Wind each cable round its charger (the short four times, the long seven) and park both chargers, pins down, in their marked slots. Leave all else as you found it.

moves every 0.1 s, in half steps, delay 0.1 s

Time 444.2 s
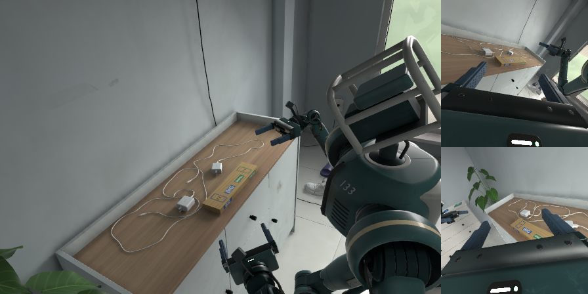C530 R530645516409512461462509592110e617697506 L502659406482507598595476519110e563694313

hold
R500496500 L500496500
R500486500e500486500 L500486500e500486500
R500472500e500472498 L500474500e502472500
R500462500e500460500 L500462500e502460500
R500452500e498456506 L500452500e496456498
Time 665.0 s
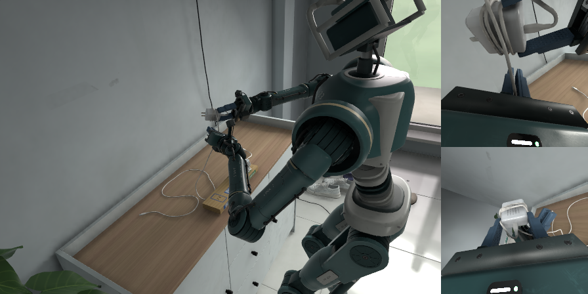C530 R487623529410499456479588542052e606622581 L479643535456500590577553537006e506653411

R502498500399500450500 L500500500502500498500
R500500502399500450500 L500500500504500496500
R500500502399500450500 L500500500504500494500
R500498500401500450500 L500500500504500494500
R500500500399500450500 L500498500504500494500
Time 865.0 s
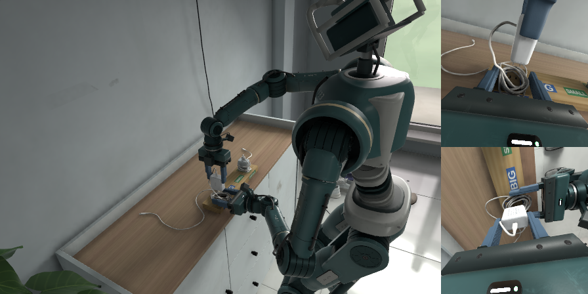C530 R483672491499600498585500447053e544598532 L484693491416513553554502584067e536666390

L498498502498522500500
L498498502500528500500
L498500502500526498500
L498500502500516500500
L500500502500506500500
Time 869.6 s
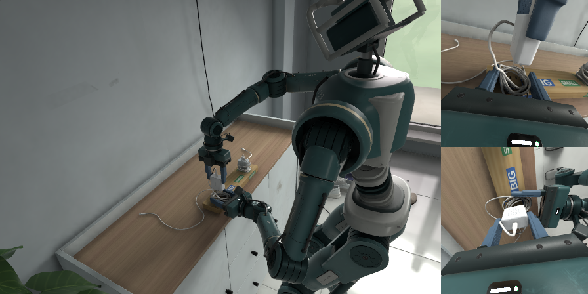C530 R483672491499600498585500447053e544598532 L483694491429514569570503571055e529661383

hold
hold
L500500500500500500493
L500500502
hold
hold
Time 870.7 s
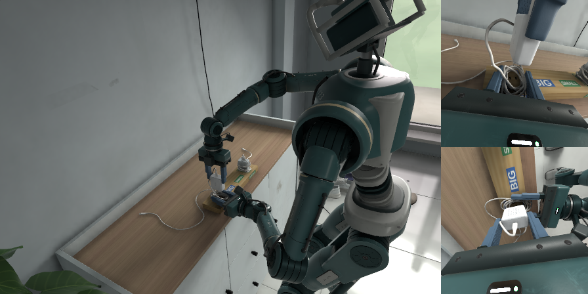C530 R483672491499600498585500447053e544598532 L483694492429514569570503571042e529661383

L498500502
L496500502
hold
hold
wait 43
L504500498
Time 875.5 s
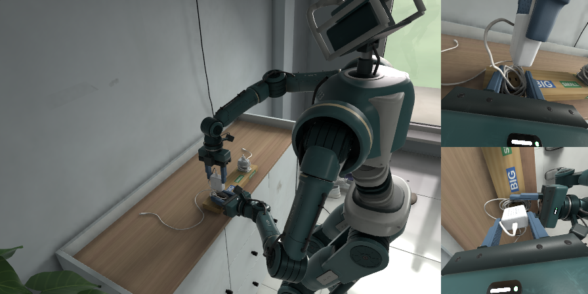C530 R483672491499600498585500447053e544598532 L483694492429514569570503571042e529661384

L508500494
L512500493
L510500493
L508500496
L506500498500500500516
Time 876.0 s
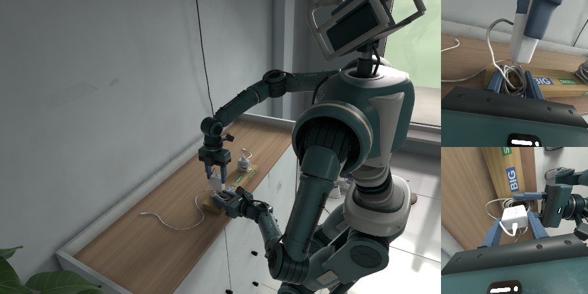C530 R483672491499600498585500447053e544598532 L485694491429514569570503571042e530661382

hold
L502500500
hold
L502500500500500500512
hold
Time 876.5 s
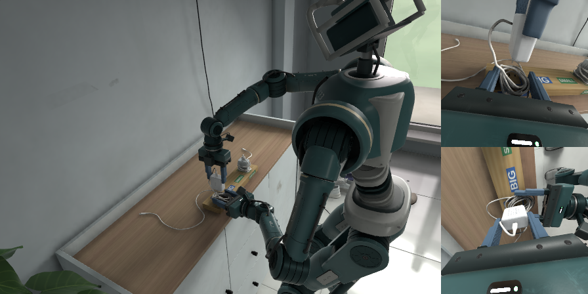C530 R483672491499600498585500447053e544598532 L485694491429514569570503571067e530661382

L504498496500500500505
L513498487
L525498477
L532498472
L534494472500498498500
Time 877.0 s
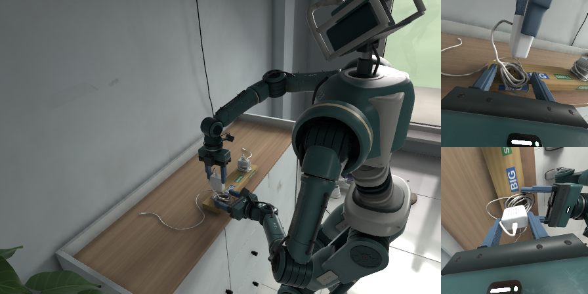C530 R483672491499600498585500447053e544598532 L489693487429514569570503571072e532660379

L531486476496494494500
L525478481491488490500
L515472489487484485500
L508470500485482481460
L500476506485480479460
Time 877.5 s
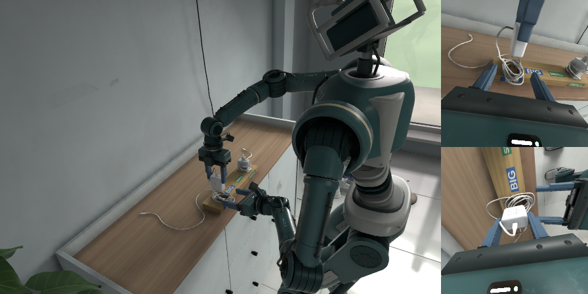C530 R483672491499600498585500447053e544598532 L496688482425526560563502578072e536659375

L497486510487482481460
L493494510489488487460
L490498509493494490460
L494500506498496496460
L498500502500498500465
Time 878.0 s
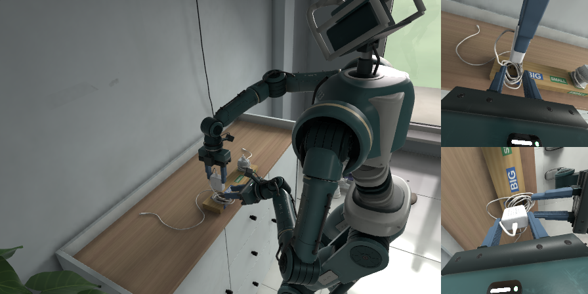C530 R483672491499600498585500447053e544598532 L495685485423542548554502584031e537663382

L500502500500500500500
hold
hold
hold
hold
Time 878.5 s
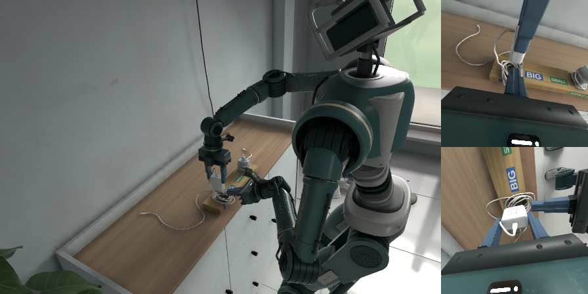C530 R483672491499600498585500447053e544598532 L494685485423542548553502584000e537664383

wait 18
R498502500496500492500 L508500498
R496506500491500484500 L514500493
R496512496489500483500 L510500495
R500516494489500485500
R502520496493500490500
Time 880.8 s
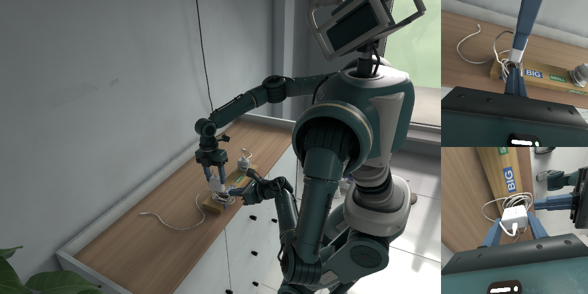C530 R482674490509599491584487447053e543602528 L496685484423542548553502584000e538664382

R502520498
R502520496
R500516498
R500510500
R500506500
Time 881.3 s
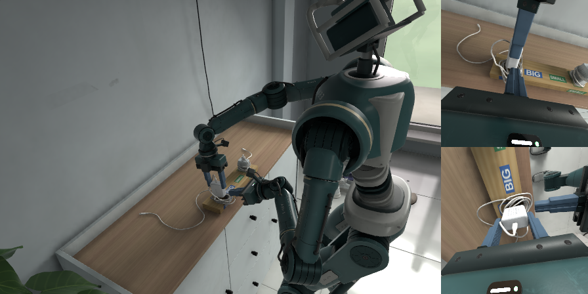C530 R483679490512599489584484448053e543607525 L496685484423542548553502584000e538664382

R500504500 L498502502
L496506504
R496500504 L494508504
R492498506 L492506504
R490498507 L492504504
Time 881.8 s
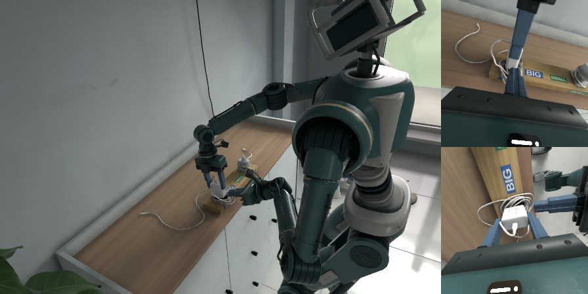C530 R482680490512599489584484448053e543608524 L495687485423542548553502584000e538664383

R490500507 L494504504
R492500508
R492498508 L500502500
hold
R498500500
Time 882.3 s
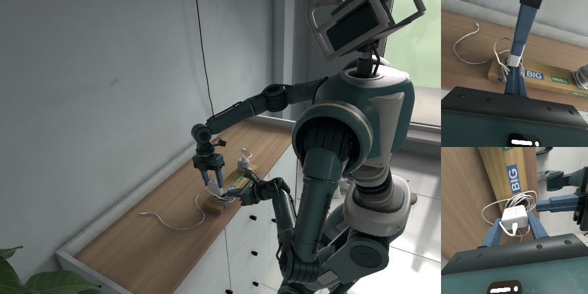C530 R480680492512599489584484448053e542608522 L494687485423542548553502585000e537664384

hold
hold
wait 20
R502492500 L506500498
R504484498 L510502497
R504468500502500502500 L514504497
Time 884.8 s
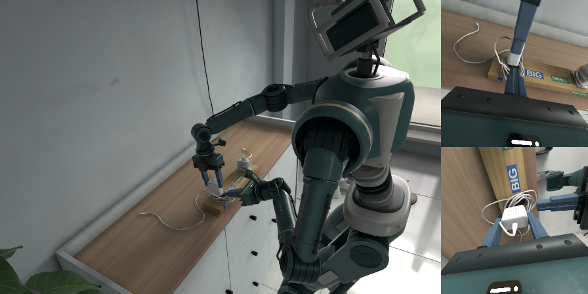C530 R480679492512599489584484448053e542608522 L495688485423542548553502584000e537664384

R504456500502500504500 L514504497
R504446502502500506500e502454532 L508502498
R504444502504500506500
R504448502504500506500
R502454502502500504500
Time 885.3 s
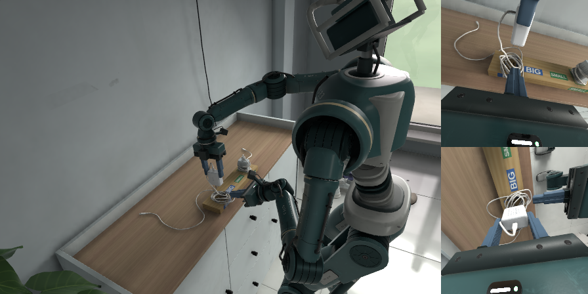C530 R481666492507599492584490447053e543599529 L497688485423542548553502584000e539664383

R500460504502500504500
R500468502
R500482500
R500494500
hold
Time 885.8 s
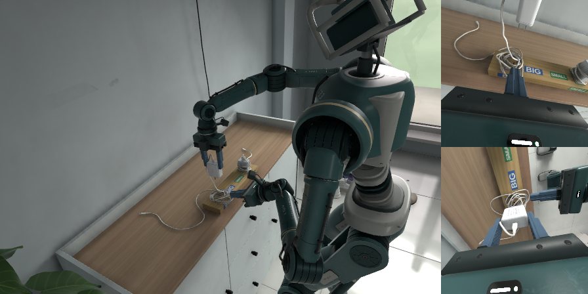C530 R481658492505600494585492447053e544593532 L497688485423542548553502584000e539664383

hold
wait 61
R500498500 L502500500500500500540
R500490500502500502500 L504500496502500504540
R502480500502500504500 L506498492507500510540
R502474498 L505500488509500516540
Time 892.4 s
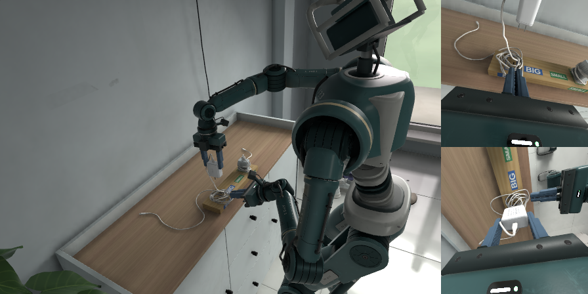C530 R481658492505600494585493447053e544593532 L498688484422540548553502585007e539664383

R502472498500500502500 L505502490511500519540
R502470498502500504500 L504504492511500519540
R502472500 L502502496511500517540
R502472500502500504500e504474504 L500502498507502512540
R502472500 L500502500502502504540
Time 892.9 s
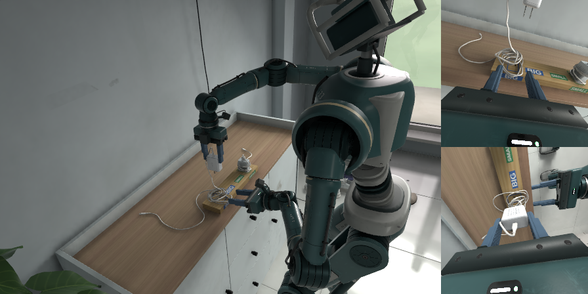C530 R482650492501600496585497447053e544588534 L499688482417523551553503585052e542663380

R502472500502500502500 L500500500500500500534
R502476500502500502500
R500486500
hold
hold
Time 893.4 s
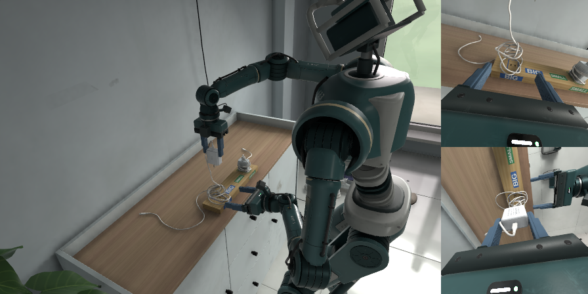C530 R482644492499600498585499447053e545583534 L499689482417521552554503584095e542663379

hold
hold
hold
hold
hold
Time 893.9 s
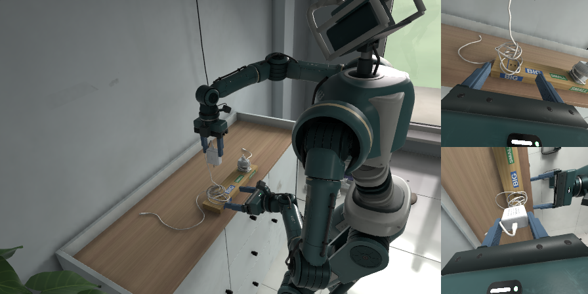C530 R482644492499600498585499447053e545583534 L499689482417521552554503584095e542663379

hold
hold
R500498500
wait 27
R504500500500512500500
R506500500500524500500
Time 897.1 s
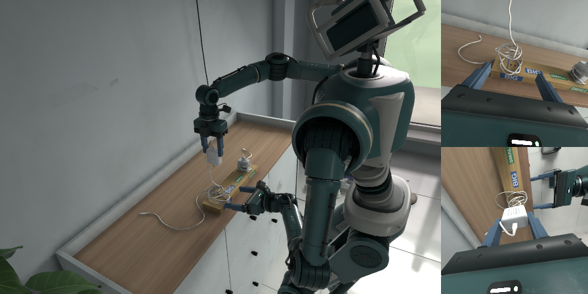C530 R482644492499600497584499446053e545583535 L499689482417521552554503584095e542663379

R508498500500532502500
R510498497500538502500
R510500497500542500500
R510500497500546498500e504486502
R510498495500550500500
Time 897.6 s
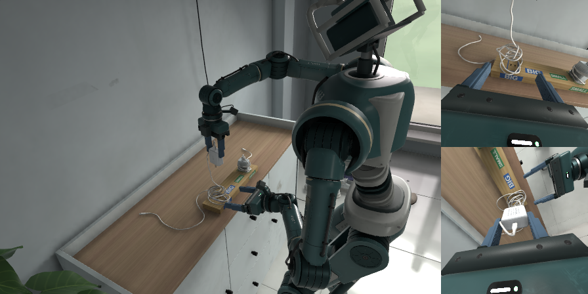C530 R485644491498600498561500421053e546581536 L499689482417521552554503584095e542663379

R512498493500554500500
R512500493500558500500
R510500491500562500500
R507498490500564500500e502486494
R507498488500566500500e499484490
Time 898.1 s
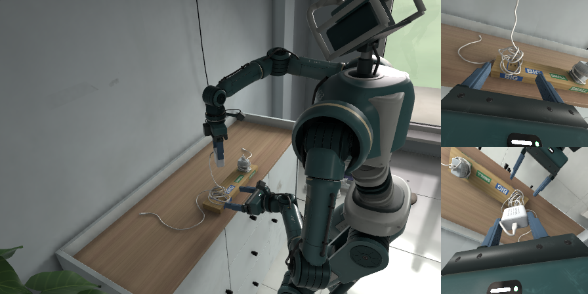C530 R487644490498600499518499402053e547579537 L499689482417521552554503584095e542663379

R505500486500566500500e499486488
R503500486500568500500
R499500486500570500500
R497498486500572502500
R497498488500572502500e495488480
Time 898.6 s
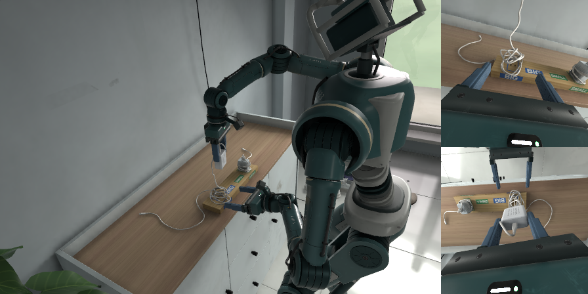C530 R488644486498600500456499410053e546576533 L499689482417521552554503584095e542663379

R495498488500570500500e497488478
R491500488500570500500e495494476
R489500491500570500500e495496476
R487498491500570500500
R488498493500566502500
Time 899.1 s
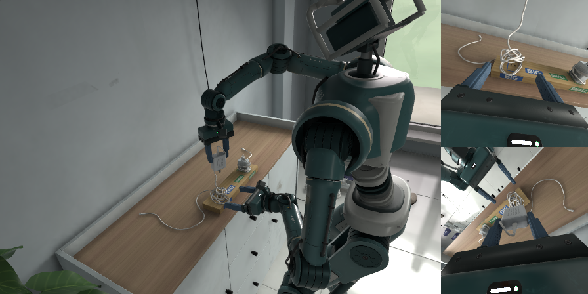C530 R486644483499600501410499457053e545574527 L499689482417521552554503584095e542663379

R488500495500564502500
R486500497500562500500
R486500499500560500500e497498478
R488498501500556500500
R488498501502552500500
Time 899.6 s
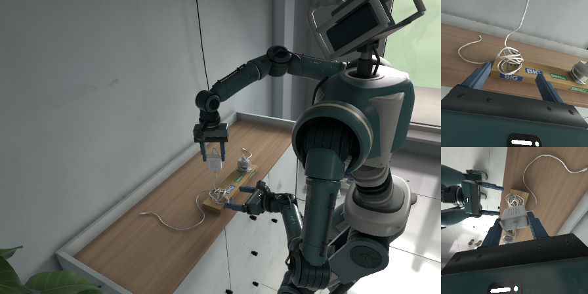C530 R482644482500600502402499521053e544574521 L499689482417521552554503584095e542663379

R488500503502548500500
R490500503500544502500
R492500504500540502500
R492498504500534500500
R492498502500526500500
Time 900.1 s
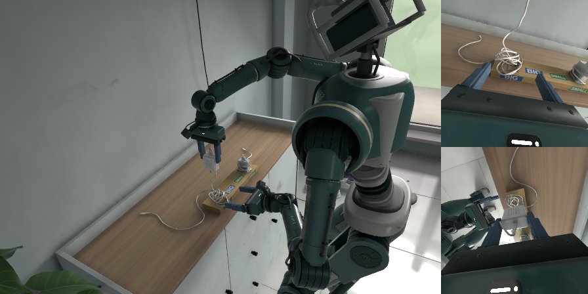C530 R480644482500600502418499557053e543576519 L499689482417521552554503584095e542663379

R496500502500516500500
hold
hold
hold
hold
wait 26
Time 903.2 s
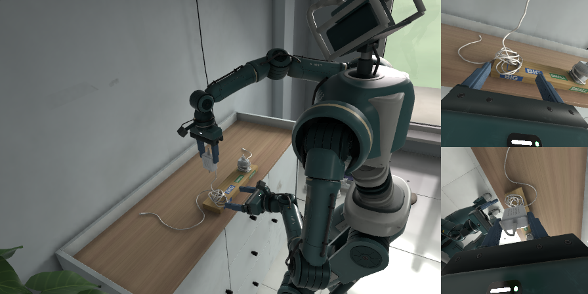C530 R479644483501600502426499567053e543576518 L499689482417521552554503584095e542663379

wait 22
R500492502
R500484502
R500478504e504482498
R500476504
R502476506
R502476506 L500500500
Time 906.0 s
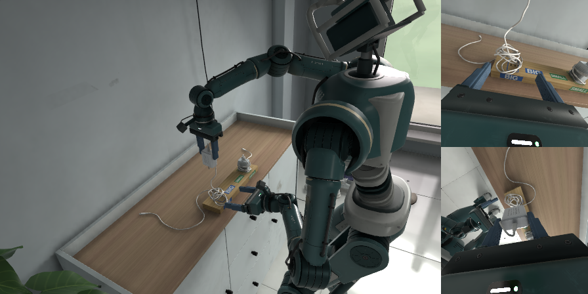C530 R479640483501600502426499567053e544573518 L499689482417521552554503584095e542663379

R500476506
R500478504
R500480504
R500482504
R500484504
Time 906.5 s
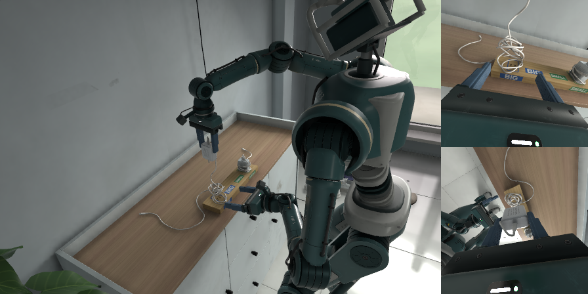C530 R480634485501600502426499567053e545571519 L499689482417521552554503584095e542663379

R500488502
R500492502
hold
hold
hold
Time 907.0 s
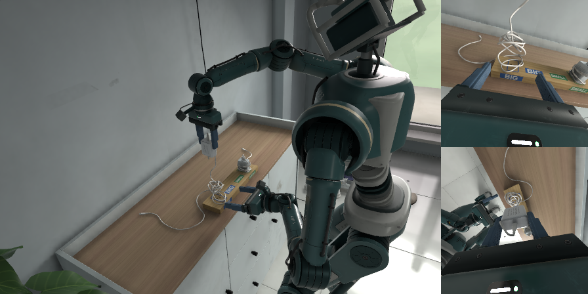C530 R480632485501600502426499567053e545569519 L499689482417521552554503584095e542663379

hold
hold
hold
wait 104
L506484496502500500465
L512468491506500498460
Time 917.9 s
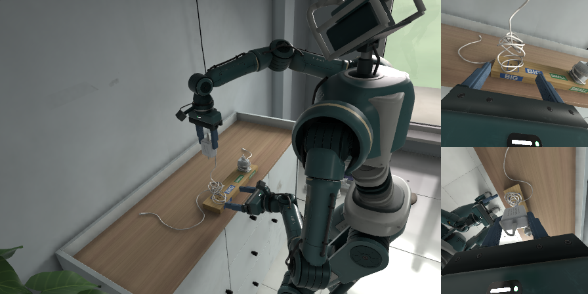C530 R480632485501600502426499567053e545569519 L499688482417521552554503584094e542663379

L508466492529496486460
L500472494555494475460
R500500500 L492480494568494468460
L488488497574492464464e501494490
L486492497574492464500
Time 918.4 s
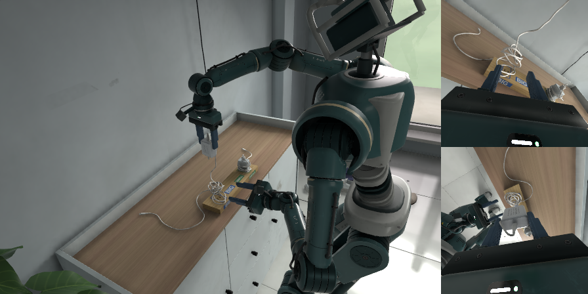C530 R480632485501600502426499567053e545569519 L499681480418514556543451575044e544661375

L486492497574492464500
L486492495574492464500
L486492495574494464500
L486494497568494466500
L490494497558494471500
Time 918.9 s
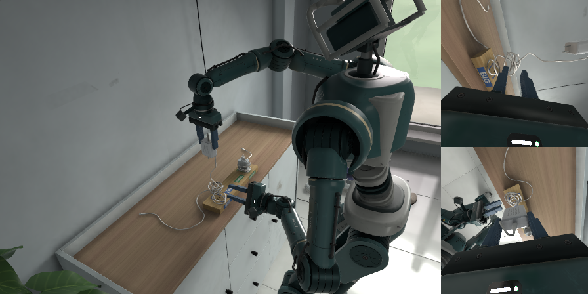C530 R480632485501600502426499567053e545569519 L495679479417503556517407531026e546661375

L492496496545496477500
L494498496529496484500
L496498498516498493500
hold
hold
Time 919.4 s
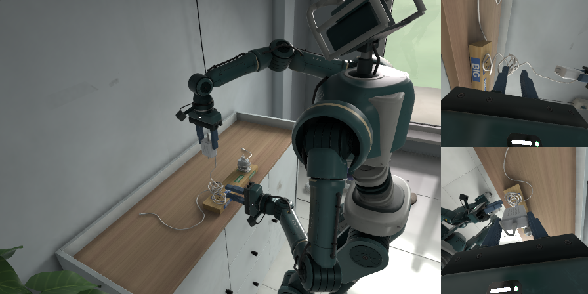C530 R480632485501600502426499567053e545569519 L493678478416499554502400502026e547662376

hold
hold
hold
hold
hold
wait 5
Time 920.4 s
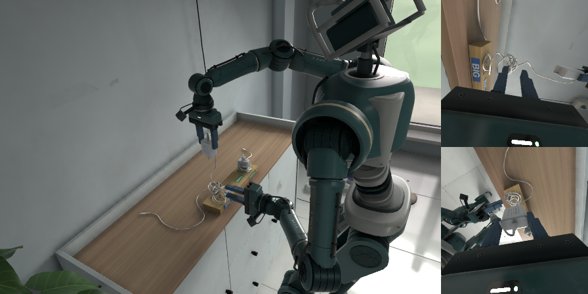C530 R480632485501600502426499567053e545569519 L493678478416499554502400502026e547662376

hold
hold
hold
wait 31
L498506502500500500496
L494514504
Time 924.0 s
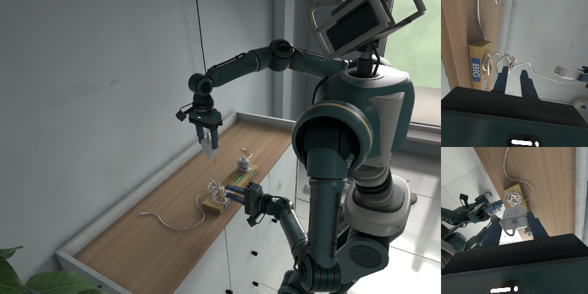C530 R480632485501600502426499567053e545569519 L493678478416499554502400502026e547662376

L488518507
L484516509
L481510511
L481502513
L484500509
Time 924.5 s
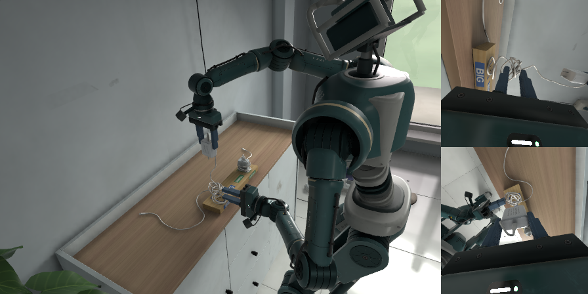C530 R480632485501600502426499567053e545569519 L489682481416499554502400502022e545664379

L490500507
hold
hold
L500500500
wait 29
L500500500500500500497
hold
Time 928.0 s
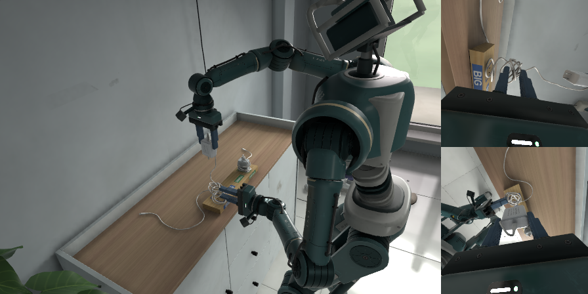C530 R480632485501600502426499567053e545569519 L488682482416499554502400502022e544664380

L500500500500500500497
L500500500500500500497
L500500500500500500497
L500500500500500500497
L500500500500500500497
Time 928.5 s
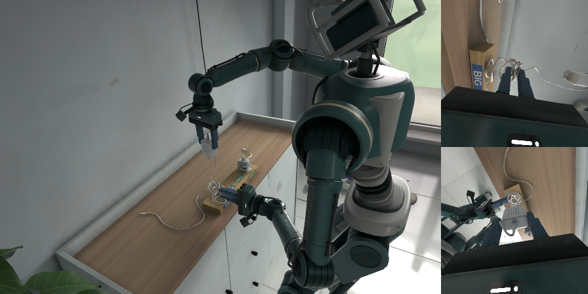C530 R480632485501600502426499567053e545569519 L488682482416499554502400502013e544664380

L500500500500500500497
L500500500500500500497
L500500500500500500497
hold
L500500500500500500497
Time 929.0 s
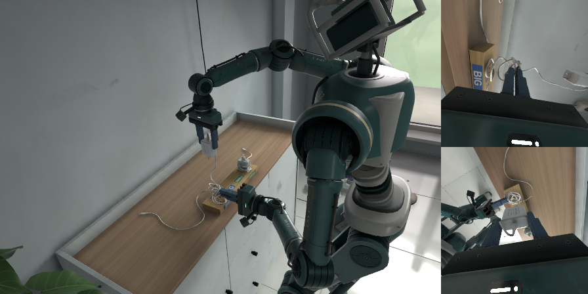C530 R480632485501600502426499567053e545569519 L488682482416499554502400502005e544664380

hold
hold
hold
hold
L500500500500500500506
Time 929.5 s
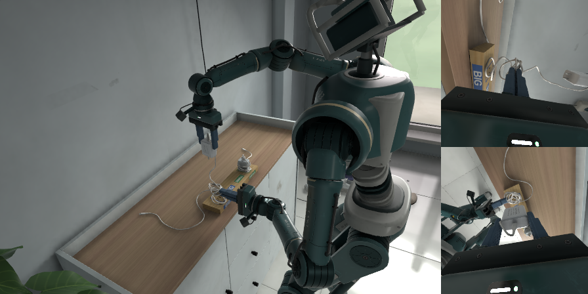C530 R480632485501600502426499567053e545569519 L488682482416499554502400502002e544664380

hold
L500500500500500500506
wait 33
R500492500
R500484500
R500476500
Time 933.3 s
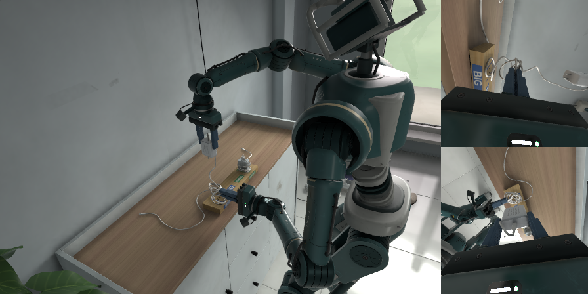C530 R480631485501600502426499567053e545569519 L488682482416499554502400502003e544664380

R500470500
R500468500
R500468500
R500468500
R500466500
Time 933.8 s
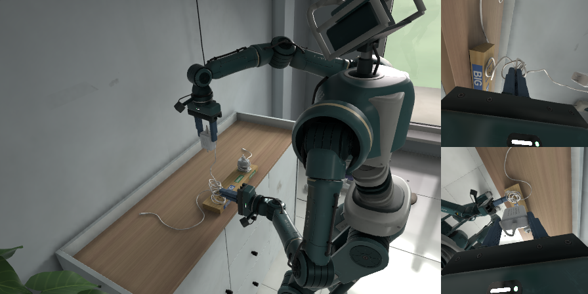C530 R480623485501600502426499567053e546566518 L488682482416499554502400502003e544664380

R500468500
R500472500
R500476500
R500480500
R500488500
